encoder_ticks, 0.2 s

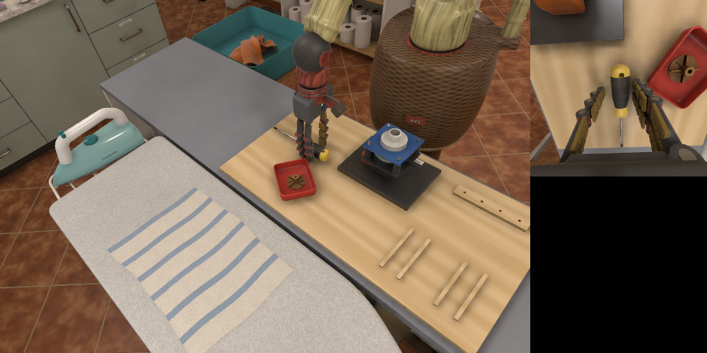R joints 24 14 37 93 0 37 87, 517 -221 37, -1 0 -100, 93 -36 -1, 52. Torso joints 243. Camera 1192 33 747, -56 -35 -75, -41 90 -12
2326,2203,2464,3105,2046,2470,3038,52,243

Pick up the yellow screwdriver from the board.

2326,2199,2461,3107,2046,2476,3038,52,243
